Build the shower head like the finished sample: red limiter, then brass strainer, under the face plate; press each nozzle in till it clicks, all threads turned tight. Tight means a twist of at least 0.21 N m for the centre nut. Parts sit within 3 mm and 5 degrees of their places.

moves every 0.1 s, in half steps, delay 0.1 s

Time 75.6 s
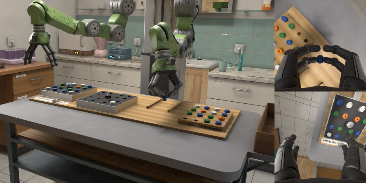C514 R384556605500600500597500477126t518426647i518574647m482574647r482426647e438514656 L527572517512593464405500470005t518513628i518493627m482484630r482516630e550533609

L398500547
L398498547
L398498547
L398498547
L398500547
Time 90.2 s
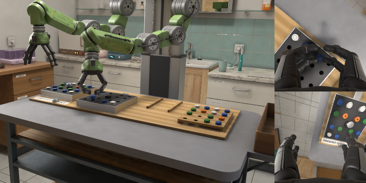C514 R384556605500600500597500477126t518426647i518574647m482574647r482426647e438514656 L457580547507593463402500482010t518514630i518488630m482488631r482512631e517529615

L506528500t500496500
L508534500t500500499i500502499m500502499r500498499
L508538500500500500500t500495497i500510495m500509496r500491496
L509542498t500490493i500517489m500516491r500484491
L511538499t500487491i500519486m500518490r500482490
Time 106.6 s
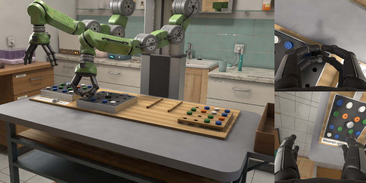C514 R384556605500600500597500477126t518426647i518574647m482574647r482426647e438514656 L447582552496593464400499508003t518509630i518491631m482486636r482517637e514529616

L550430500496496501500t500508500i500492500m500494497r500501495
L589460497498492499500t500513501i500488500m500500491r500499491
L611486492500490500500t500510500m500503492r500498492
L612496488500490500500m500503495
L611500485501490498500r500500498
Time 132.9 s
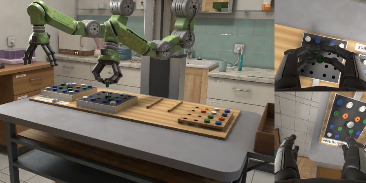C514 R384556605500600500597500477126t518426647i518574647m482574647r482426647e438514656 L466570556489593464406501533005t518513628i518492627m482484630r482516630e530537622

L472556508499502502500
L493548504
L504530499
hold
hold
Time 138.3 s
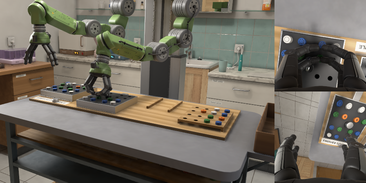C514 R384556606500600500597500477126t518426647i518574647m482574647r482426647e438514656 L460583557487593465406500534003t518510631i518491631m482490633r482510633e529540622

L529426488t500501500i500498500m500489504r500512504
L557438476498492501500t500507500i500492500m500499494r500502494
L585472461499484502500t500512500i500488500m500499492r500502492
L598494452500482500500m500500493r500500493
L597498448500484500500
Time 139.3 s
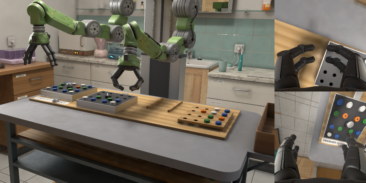C514 R384556605500600500597500477126t518426647i518574647m482574647r482426647e438514656 L499572536494593463401499513028t518522631i518478631m482478631r482522631e546540618

L597500450499484498500
L597500448501484498500
L597498448500484500500
L597500450498484499500
L597500450498484499500
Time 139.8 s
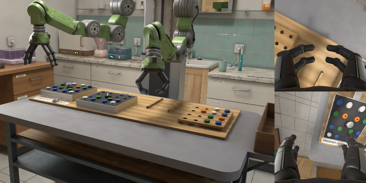C514 R384556605500600500597500477126t518426647i518574647m482574647r482426647e438514656 L524572522499593463400499500028t518522631i518478631m482478630r482522631e553540612

L597498450500484500500
L597496450500486500500
L597500450499486498500
L597500450499484498500
L595498449498484499500
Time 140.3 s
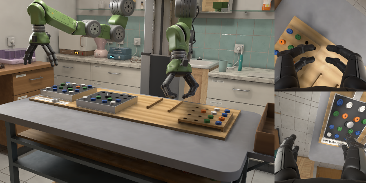C514 R384556605500600500597500477126t518426647i518574647m482574647r482426647e438514656 L547572510504593463401500488028t518522631i518478631m482478630r482522631e559538605

L594498451498484499500
L594500453500482500500
L589504454500482500500
L572516461498488499500
L552532474498494499500
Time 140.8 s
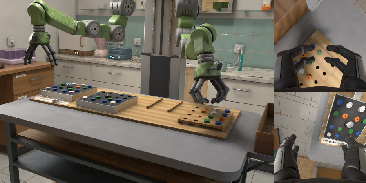C514 R385556605500600500597500477126t518426647i518574647m482574647r482426647e438514656 L572573497510593465404500472028t518522631i518478631m482478630r482522631e567532594

L533548487
L519556493
L507556498
L500546500
L499528504
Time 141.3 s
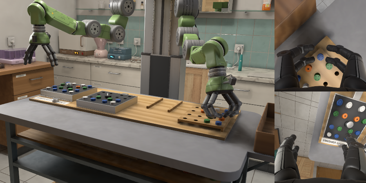C514 R385556605500600500597500477126t518426647i518574647m482574647r482426647e438514656 L581587492511593465405500470028t518522631i518478631m482478630r482522631e570534591

hold
hold
hold
hold
L499498502
L498498501
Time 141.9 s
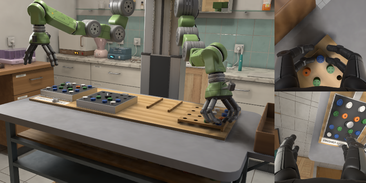C514 R385556605500600500597500477126t518426647i518574647m482574647r482426647e438514656 L581589492511593464405500470028t518522631i518478631m482478630r482522631e570535592

hold
hold
hold
L501502504t500494500i500505500m500505500r500495500
L501506504
Li500505500m500505500r500495500
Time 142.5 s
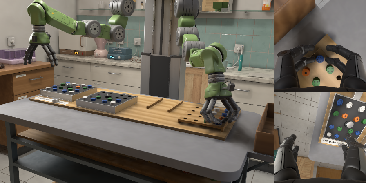C514 R385556605500600500597500477126t518426647i518574647m482574647r482426647e438514656 L580590492511593464405500470021t518518631i518481631m482481630r482519630e570535592

Lt500498500i500505500m500505500r500495500
Lt500498500m500500501r500500501
Lt500502500i500501500m500501500r500499500
L499502502t500501499i500503498m500504498r500496498
L499498502t500498498i500505497m500507497r500493497
L501474502t500496497i500507496m500509496r500491496
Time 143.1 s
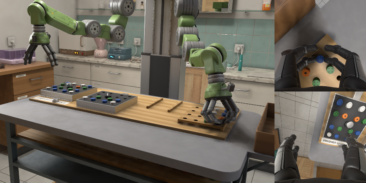C514 R385556605500600500597500477126t518426647i518574647m482574647r482426647e438514656 L580590492511593464405500470015t518517630i518486630m482483630r482517630e570535592

L499444504m500508496
L486416511
L469406520
L443422535
L419450547
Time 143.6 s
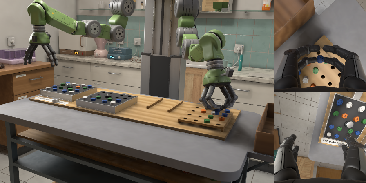C514 R385556605500600500597500477126t518426647i518574647m482574647r482426647e438514656 L576573495511593464405499470005t518513628i518492627m482484630r482516630e567532594

L404478555
L399492557
L399500559
L399502559
L399500559
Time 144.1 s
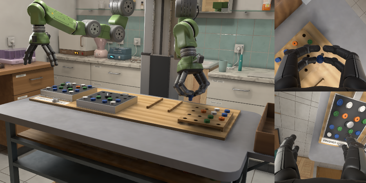C514 R384556605500600500597500477126t518426647i518574647m482574647r482426647e438514656 L550568509511593464405500470005t518513628i518492627m482484630r482516630e557536604

L401498558
L401500558
L401500558
L402500556
L402498556
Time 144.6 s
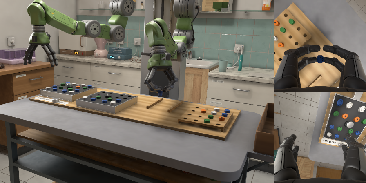C514 R384556605500600500597500477126t518426647i518574647m482574647r482426647e438514656 L524568524511593464405500470005t518513628i518492627m482484630r482516630e548538612

L402500556
L401498558
L403498559
L404498557
L402498556
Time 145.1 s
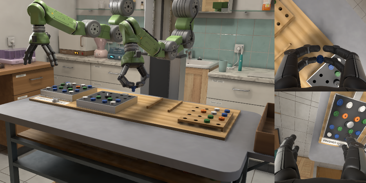C514 R384556605500600500597500477126t518426647i518574647m482574647r482426647e438514656 L500568537512593464405500470005t518513628i518492627m482484630r482516630e539536615

L403500559
L404500557
L404498557
L404498557
L406504555
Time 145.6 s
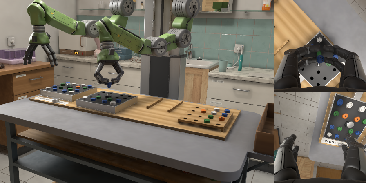C514 R384556605500600500597500477126t518426647i518574647m482574647r482426647e438514656 L470568553512593464405500470005t518513628i518492627m482484630r482516630e522531619

L422526545
L442546535
L469556520
L491552508
L501534502
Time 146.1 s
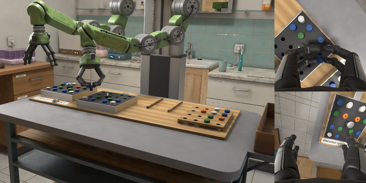C514 R384556605500600500597500477126t518426647i518574647m482574647r482426647e438514656 L454578562512593464405501470005t518513628i518492627m482484630r482516630e514531621

hold
hold
hold
hold
hold
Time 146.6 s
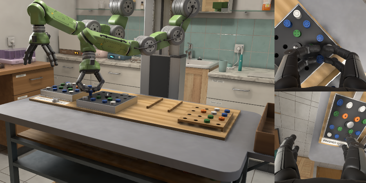C514 R384556605500600500597500477126t518426647i518574647m482574647r482426647e438514656 L454581562511593464405500470005t518513628i518492627m482484630r482516630e514532621

L507500498
hold
hold
hold
L503502503
L503504503
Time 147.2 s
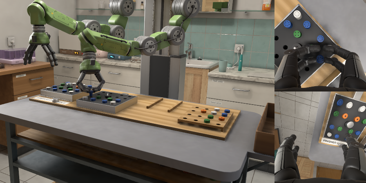C514 R384556605500600500597500477126t518426647i518574647m482574647r482426647e438514656 L454581562511593464405500470005t518513628i518492627m482484630r482516630e515533621

L503506503
L504504501i500499500
L504502501t500502501i500496501m500505497r500495497
L504502501t500506502i500491503m500499499r500501499
L502500501t500508503i500488504m500495501r500505501
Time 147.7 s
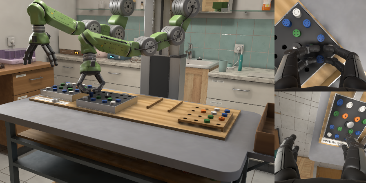C514 R384556605500600500597500477126t518426647i518574647m482574647r482426647e438514656 L454583562511593464405500470008t518514628i518490627m482484630r482517630e515533621

Li500490503m500495501r500505501
Lm500495501r500504501
Lm500498500r500502500
hold
hold
L504484501t500495500i500503500m500503500r500497500
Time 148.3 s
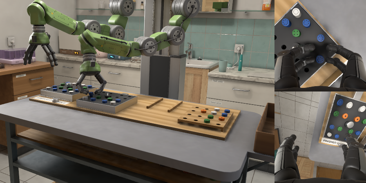C514 R384556605500600500597500477126t518426647i518574647m482574647r482426647e438514656 L454583562511593464405500470026t518522631i518479631m482478631r482522631e515533621

L504470499t500494500i500505500m500505500r500495500
L502476499i500505500m500505500r500495500
Lt500497500i500505500m500505500r500495500
Lt500498500i500505500m500505500r500495500
L504500501t500498500i500505500m500505500r500495500
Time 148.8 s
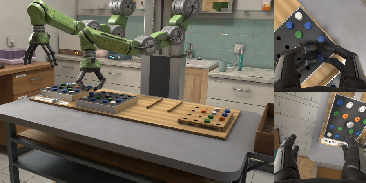C514 R384556605500600500597500477126t518426647i518574647m482574647r482426647e438514656 L454579562511593464405500470014t518515631i518485631m482484631r482516631e515532621

L504510501t500497500i500505500m500505500r500495500
L504522501t500496500m500504500r500496500
L506528500t500496500
L508532500t500497498i500506497m500506498r500494498
L509534498t500492495i500514492m500513493r500487493
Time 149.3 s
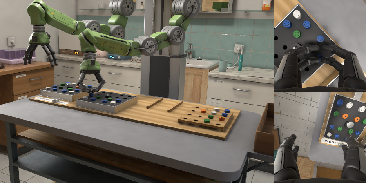C514 R384556605500600500597500477126t518426647i518574647m482574647r482426647e438514656 L454583562511593464405499470004t518510631i518491631m482491629r482509629e515533621

L509538498t500489492i500518488m500516490r500484490
L509534497t500501502i500495503m500495505r500504505
L511532497t500503502i500494503m500494507r500506506
Lm500493507r500507507
Lm500492508r500508508
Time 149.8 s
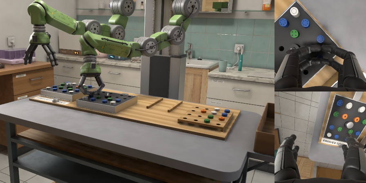C514 R385556605500600500597500477126t518426647i518574647m482574647r482426647e438514656 L454585561510593465405498470000t518509630i518493630m482494626r482506626e515534621

L510522503m500491508r500509508
L505500504m500490509r500511509
L505474504t500503500i500496500m500485509r500515509
L518442497t500509500i500491500m500479506r500521506
L539422487t500511501i500488500m500485500r500515500
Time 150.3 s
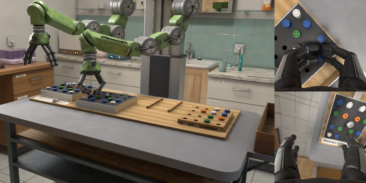C514 R384556605500600500597500477126t518426647i518574647m482574647r482426647e438514656 L455579561511593465405500470011t518514630i518487630m482480635r482520635e516532621

L570442475m500495496r500505496
L597476462t500504500m500502496r500498496
L609496456
L610500454m500503499r500497499
L608500453
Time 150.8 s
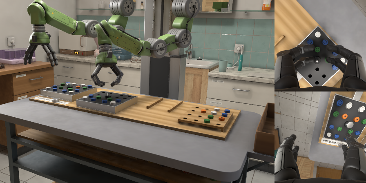C514 R385556605500600500597500477126t518426647i518574647m482574647r482426647e438514656 L478572552510593464405499470028t518522631i518478631m482477631r482523631e530536620

L608500453
L607498455
L607498457
L607498455
L607500455
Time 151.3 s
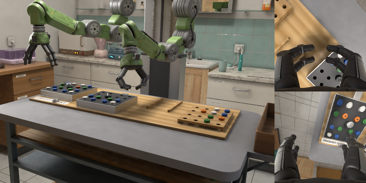C514 R384556605500600500597500477126t518426647i518574647m482574647r482426647e438514656 L506572539510593464405499470028t518522630i518478631m482478631r482522631e544540619

L607500455
L606500454
L606500454
L607500457
L607498457
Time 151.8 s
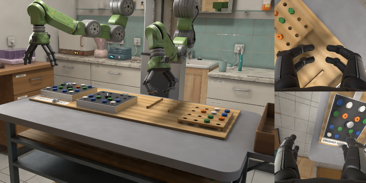C514 R384556605500600500597500477126t518426647i518574647m482574647r482426647e438514656 L532572528510593465405499470028t518522630i518478631m482478631r482522631e552542617

L605498456
L605498456
L605500456
L605500456
L603504458
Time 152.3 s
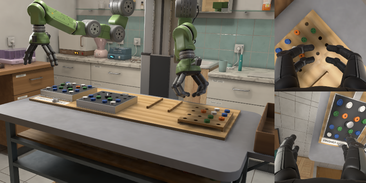C514 R384556605500600500597500477126t518426647i518574647m482574647r482426647e438514656 L562572516510593465405499470028t518522630i518478631m482478631r482522631e563540610

L586514465
L564530475
L540548485
L523558492
L509560498
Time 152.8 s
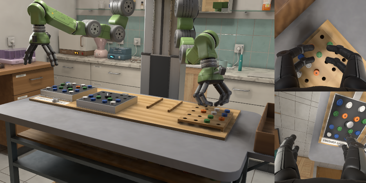C514 R385556605500600500597500477126t518426647i518574647m482574647r482426647e438514656 L578582509511593465405500470028t518522630i518478631m482478631r482522631e569542606

L502550501
L499528502
hold
hold
hold
hold
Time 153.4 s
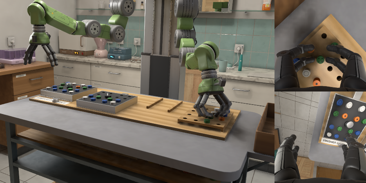C514 R385556605500600500597500477126t518426647i518574647m482574647r482426647e438514656 L578589509511593464405500470028t518522630i518478631m482478631r482522631e569544607

hold
L499498504
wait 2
L499500502
hold
Lt500498500i500503500m500503500r500497500
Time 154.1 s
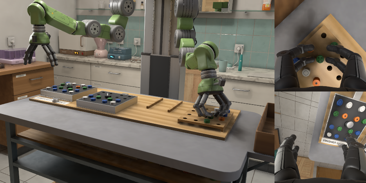C514 R385556605500600500597500477126t518426647i518574647m482574647r482426647e438514656 L577589509511593464405500470028t518522630i518478631m482478631r482522631e569544608

L499502502t500496500i500505500m500505500r500495500
L499508504t500496500i500505500m500505500r500495500
Lt500496500i500505500m500505500r500495500
Li500504500m500504500r500495500
Lt500497500i500503500m500499500r500500501
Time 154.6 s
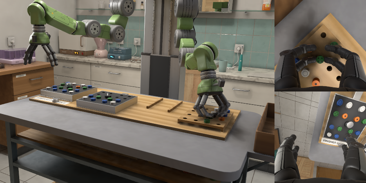C514 R385556605500600500597500477126t518426647i518574647m482574647r482426647e438514656 L577590509511593464405500470018t518517631i518484631m482483631r482517631e569544608

Lt500502500i500501500m500501500r500499500
Lt500500499i500503498m500504498r500496498
L501500502t500498498i500506497m500508497r500493497
L501478502t500496497i500507496m500509496r500491496
L499450504t500497498
L484422512
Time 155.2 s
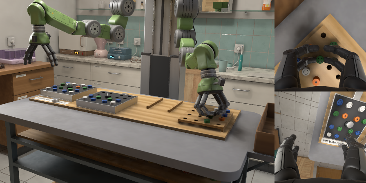C514 R385556605500600500597500477126t518426647i518574647m482574647r482426647e438514656 L577585509511593464405500470006t518514628i518492627m482484630r482516630e569543607

L463416526i500501500
L436434539
L415466552
L406486557
L403496559
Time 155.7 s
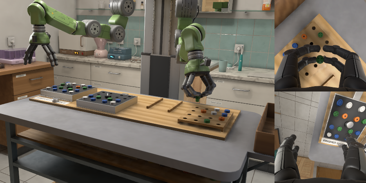C514 R385556605500600500597500477126t518426647i518574647m482574647r482426647e438514656 L562572518511593464405500470005t518513628i518493627m482484630r482516630e564541611

L403500559
L403500559
L405500559
L405500559
L405500559
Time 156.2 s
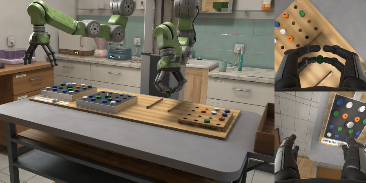C514 R384556605500600500597500477126t518426647i518574647m482574647r482426647e438514656 L534572534511593464405500470005t518513628i518493627m482484630r482516630e556543622

L405500559
L405498559
L407498558
L407500558
L407502558
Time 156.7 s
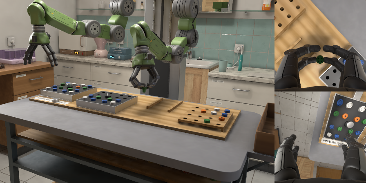C514 R384556605500600500597500477126t518426647i518574647m482574647r482426647e438514656 L509572549511593464405500470005t518513628i518493627m482484630r482516630e548543627

L415514552
L430528544
L458540527
L484544512
L499530504
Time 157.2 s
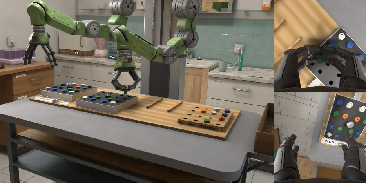C514 R384556605500600500597500477126t518426647i518574647m482574647r482426647e438514656 L493580559512593464405500470005t518513628i518493627m482484630r482516630e542545629

hold
hold
hold
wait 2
L504500499
hold
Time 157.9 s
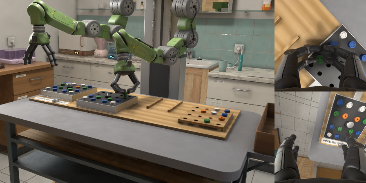C514 R384556605500600500597500477126t518426647i518574647m482574647r482426647e438514656 L493581559511593464405500470005t518513628i518493627m482484630r482516630e543545629

hold
hold
L502502501
L500506500
L500508500
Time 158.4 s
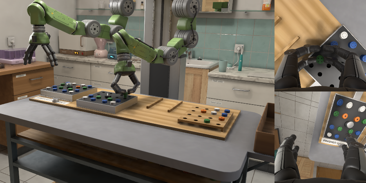C514 R384556605500600500597500477126t518426647i518574647m482574647r482426647e438514656 L493582558511593464405500470005t518513628i518493627m482484630r482516630e543546629

L502506501
L502504501t500502501i500496501m500505497r500495497
Lt500506502i500490503m500499499r500501499
L502500501t500508503i500487504m500495501r500505501
Lm500495501r500505501
